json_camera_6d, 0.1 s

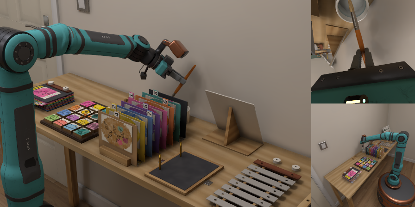R 107 -93 1790, 80 53 26, -3 -40 91, 12. Camera 817, 0 -92 -40
{"arm": {"position": [0.107, -0.093, 1.790], "rotation": [-0.594, 0.743, 0.309, -0.028, -0.403, 0.915], "gripper": 0.012}}

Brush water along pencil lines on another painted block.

{"arm": {"position": [0.033, -0.098, 1.800], "rotation": [-0.647, 0.730, 0.220, -0.142, -0.400, 0.906], "gripper": 0.000}}
